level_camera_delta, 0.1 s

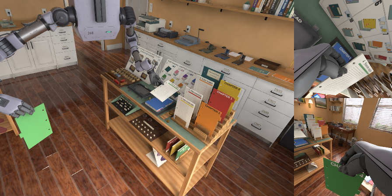R -515 560 641, 32 85 41, 91 -15 -39, 0, tips 15 42 124, 21 54 125, 5 52 125, -12 43 56, -28 41 50. L 195 712 1265, 70 19 -69, -6 -95 -32, 0, tips 14 -42 124, 21 -54 125, 5 -54 125, -12 -43 56, -28 -40 51. Base. Camera 867, 5 56 82, 100 -8 0

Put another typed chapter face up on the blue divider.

R500500500500500500501t503524489i499486494m500485490r500499500l500500500 L479529500484500518500t506465480i498519491m500519489r500500500l500500500 B500500500
